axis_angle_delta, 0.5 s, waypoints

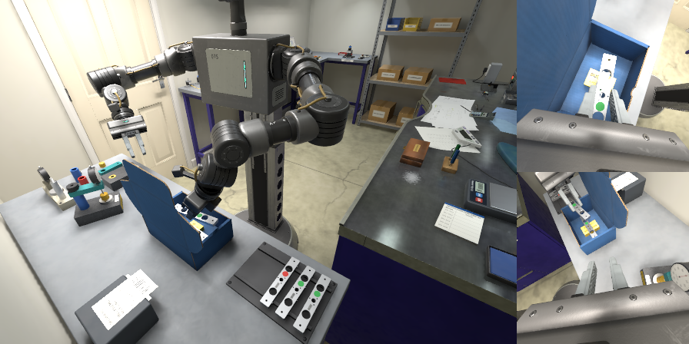R 538 -99 208, 30 64 -71, 91 -42 0, 24. L 591 191 116, 5 -54 -84, -100 -9 0, 25. Base. Camera 919 635 597, -69 -45 -56, -53 85 -3

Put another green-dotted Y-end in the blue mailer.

right position: 0.0 0.0 0.0
left position: 0.2 -3.8 -0.1; rotation: 0.01 -0.02 -1.00 9.9; gripper: 1.4
